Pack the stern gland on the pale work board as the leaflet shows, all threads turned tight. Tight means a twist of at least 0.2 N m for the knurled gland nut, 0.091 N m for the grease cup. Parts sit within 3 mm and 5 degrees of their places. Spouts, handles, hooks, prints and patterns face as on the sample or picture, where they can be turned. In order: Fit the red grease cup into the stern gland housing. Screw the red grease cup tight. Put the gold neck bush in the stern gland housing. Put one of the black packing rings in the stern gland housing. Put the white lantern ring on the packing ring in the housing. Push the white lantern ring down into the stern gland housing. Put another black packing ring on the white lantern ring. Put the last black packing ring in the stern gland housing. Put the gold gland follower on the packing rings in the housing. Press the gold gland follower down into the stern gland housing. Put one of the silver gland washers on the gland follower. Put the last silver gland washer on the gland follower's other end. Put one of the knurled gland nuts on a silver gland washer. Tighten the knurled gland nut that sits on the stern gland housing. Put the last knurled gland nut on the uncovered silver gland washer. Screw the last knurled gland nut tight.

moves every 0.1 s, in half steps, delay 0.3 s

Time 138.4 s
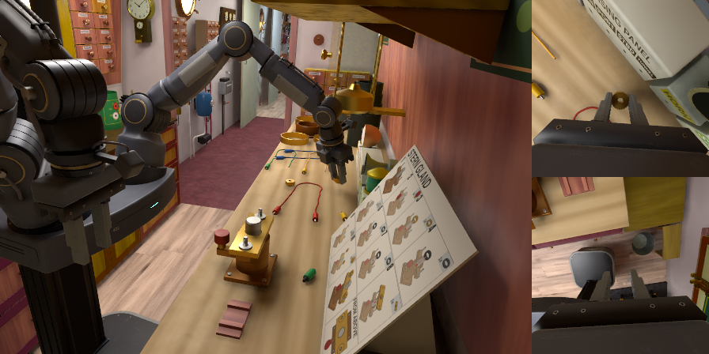C523 R443575358499600500470500405033e383476389 L559600498528594518553500415027e480502508

L435472409500502500500
L434472405500504500500
L435470407
L435470407500502500500
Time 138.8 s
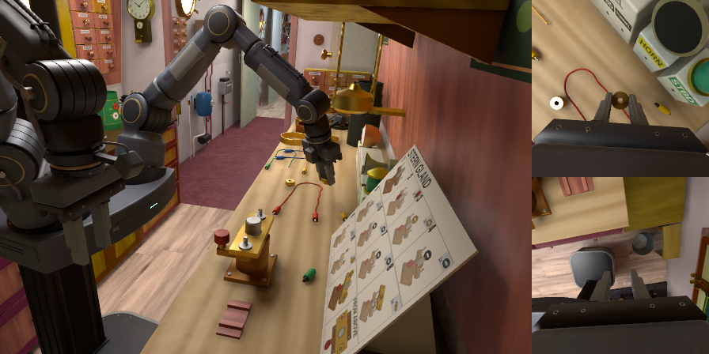C523 R443575358499600500470500405033e383476389 L546594478529594518552500415027e472495499

L435472407500502500500e474486468
L432472405498504501500
L435472407
L435472407500502500500
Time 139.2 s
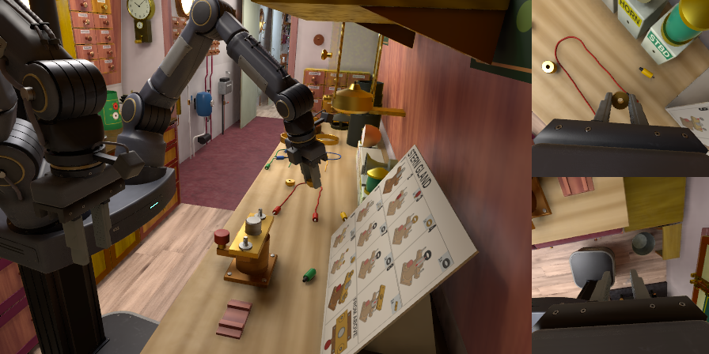C523 R443575357499600500470500405033e383476389 L531588456530594517550500413027e466491492

L434470405500502500500
L435472409500504500500
L435470407
L435472407
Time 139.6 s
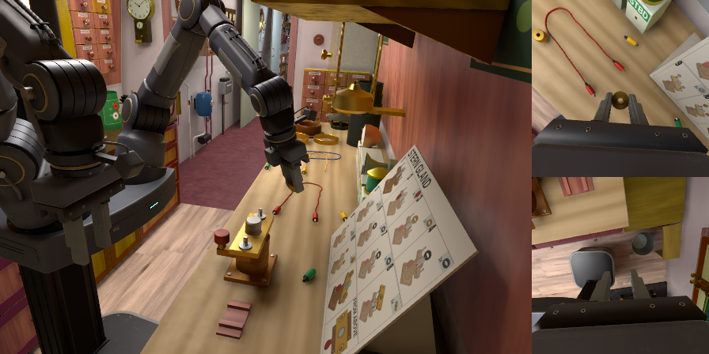C523 R443575357499600500470500405033e383476389 L518582437530594516549500413027e460489484

L438474412500502500500
L451494433
L466510456
L484514482
